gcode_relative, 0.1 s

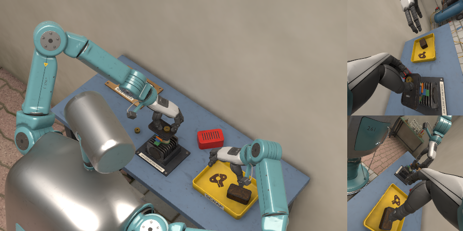R 438 -228 183, 0 1 -100, -1 100 1, 96, tips 15 -11 123, 21 104 124, 4 104 125. L 454 30 175, 0 0 -100, -65 76 0, 27, tips 15 -26 125, 21 -67 125, 4 -68 126. Base. Camera -411 -739 1680, 47 41 -78, 66 -75 1

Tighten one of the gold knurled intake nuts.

T2 G91 G1 X-0.1 Y1.2 Z0.6 A0.1 B-0.1 C4.5 S26.7
